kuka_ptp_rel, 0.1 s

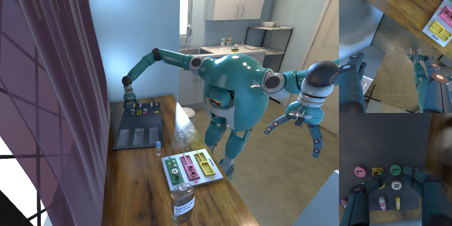R joints 67 100 -76 87 -75 61 -140, 416 -568 50, 0 0 -100, 78 -62 -1, 33, tips 0 -26 146, 12 24 147, -12 24 147. L joints 55 123 -24 120 -58 87 -61, 340 398 303, 0 0 -100, 0 -100 0, 126, tips 0 75 145, 12 -74 147, -12 -74 147. Torso joints 431. Base. Camera 935 433 689, -57 -63 -53, -73 68 -2

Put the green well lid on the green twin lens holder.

R: PTP_REL {A1 -0.61, A2 -0.73, A3 -0.12, A4 -0.63, A5 -0.10, A6 -0.74, A7 -0.15}
R: GRIP(33.3)
L: PTP_REL {A1 -0.02, A2 -0.05, A3 0.10, A4 0.00, A5 -0.02, A6 0.06, A7 0.07}
